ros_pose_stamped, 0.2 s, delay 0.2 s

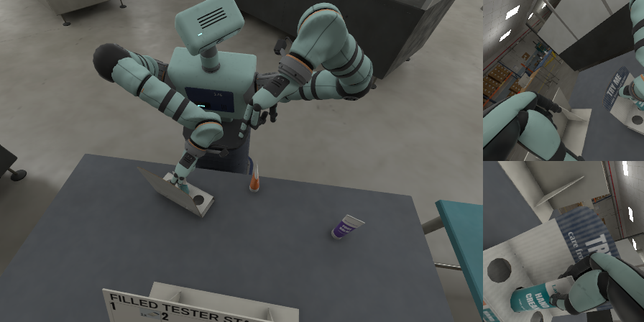R 486 -18 118, 0 -35 -94, 93 -34 12, 4, tips 13 31 105, 18 47 106, 3 48 105. L 480 205 393, 11 -9 -99, -76 64 -14, 61, tips 13 11 103, 13 -89 104, 5 -36 62. Base. Camera 813 207 735, -57 -6 -82, -14 99 3
right_pose: {position: {x: 0.4864, y: -0.0184, z: 0.1184}, orientation: {x: 0.812, y: 0.555, z: -0.102, w: 0.146}}
right_gripper: {position: 0.0041}
right_thumb: {thumb_x: 0.0126, thumb_y: 0.0306, thumb_z: 0.1045}
right_index: {index_x: 0.0182, index_y: 0.0470, index_z: 0.1057}
right_middle: {middle_x: 0.0034, middle_y: 0.0475, middle_z: 0.1049}
left_pose: {position: {x: 0.4796, y: 0.2048, z: 0.3926}, orientation: {x: -0.420, y: 0.904, z: -0.065, w: 0.031}}
left_gripper: {position: 0.0606}
left_thumb: {thumb_x: 0.0125, thumb_y: 0.0107, thumb_z: 0.1031}
left_index: {index_x: 0.0125, index_y: -0.0886, index_z: 0.1039}
left_middle: {middle_x: 0.0053, middle_y: -0.0364, middle_z: 0.0625}
base: {forward: 0.0000, left: 0.0000, turn_left: 0.000}

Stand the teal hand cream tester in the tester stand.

right_pose: {position: {x: 0.4861, y: -0.0185, z: 0.1179}, orientation: {x: 0.812, y: 0.556, z: -0.102, w: 0.146}}
right_gripper: {position: 0.0000}
right_thumb: {thumb_x: 0.0146, thumb_y: 0.0440, thumb_z: 0.1000}
right_index: {index_x: 0.0168, index_y: 0.0375, index_z: 0.1016}
right_middle: {middle_x: 0.0036, middle_y: 0.0426, middle_z: 0.1024}
left_pose: {position: {x: 0.4795, y: 0.2048, z: 0.3926}, orientation: {x: -0.420, y: 0.905, z: -0.065, w: 0.031}}
left_gripper: {position: 0.0665}
left_thumb: {thumb_x: 0.0130, thumb_y: 0.0100, thumb_z: 0.1038}
left_index: {index_x: 0.0167, index_y: -0.0895, index_z: 0.1040}
left_middle: {middle_x: 0.0033, middle_y: -0.0573, middle_z: 0.0990}
